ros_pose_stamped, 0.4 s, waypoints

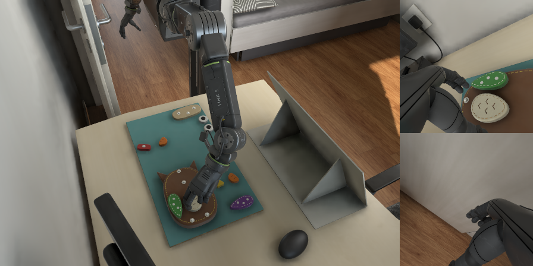R 160 -427 689, -28 2 -96, 96 -1 -28, 81, tips 13 -10 103, 18 89 104, 3 90 105, -11 90 102, -24 88 86. L 216 765 828, 5 -7 -100, -87 -49 -1, 67, tips 13 0 105, 20 -79 105, 5 -79 105, -8 -34 55, -18 -33 50. Base. Camera 371 1176 1571, -25 -63 -74, -93 36 0
right_pose: {position: {x: 0.1602, y: -0.4268, z: 0.6887}, orientation: {x: -0.703, y: -0.697, z: 0.093, w: 0.106}}
right_gripper: {position: 0.0806}
right_thumb: {thumb_x: 0.0125, thumb_y: -0.0104, thumb_z: 0.1033}
right_index: {index_x: 0.0177, index_y: 0.0890, index_z: 0.1043}
right_middle: {middle_x: 0.0033, middle_y: 0.0896, middle_z: 0.1053}
right_ring: {ring_x: -0.0105, ring_y: 0.0899, ring_z: 0.1022}
right_little: {little_x: -0.0237, little_y: 0.0879, little_z: 0.0858}
left_pose: {position: {x: 0.2162, y: 0.7647, z: 0.8276}, orientation: {x: 0.861, y: -0.506, z: 0.038, w: 0.016}}
left_gripper: {position: 0.0669}
left_thumb: {thumb_x: 0.0128, thumb_y: 0.0004, thumb_z: 0.1047}
left_index: {index_x: 0.0199, index_y: -0.0789, index_z: 0.1053}
left_middle: {middle_x: 0.0052, middle_y: -0.0793, middle_z: 0.1052}
left_ring: {ring_x: -0.0083, ring_y: -0.0339, ring_z: 0.0551}
left_little: {little_x: -0.0180, little_y: -0.0329, little_z: 0.0500}
base: {forward: 0.0000, left: 0.0000, turn_left: 0.000}

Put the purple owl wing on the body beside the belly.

right_pose: {position: {x: 0.1602, y: -0.4268, z: 0.6885}, orientation: {x: -0.703, y: -0.697, z: 0.093, w: 0.107}}
left_pose: {position: {x: 0.1312, y: 0.7849, z: 0.8210}, orientation: {x: 0.967, y: -0.238, z: 0.087, w: 0.020}}
left_gripper: {position: 0.0670}
left_thumb: {thumb_x: 0.0121, thumb_y: -0.0003, thumb_z: 0.1043}
left_index: {index_x: 0.0194, index_y: -0.0794, index_z: 0.1054}
left_middle: {middle_x: 0.0051, middle_y: -0.0789, middle_z: 0.1051}
left_ring: {ring_x: -0.0083, ring_y: -0.0339, ring_z: 0.0552}
left_little: {little_x: -0.0176, little_y: -0.0330, little_z: 0.0495}
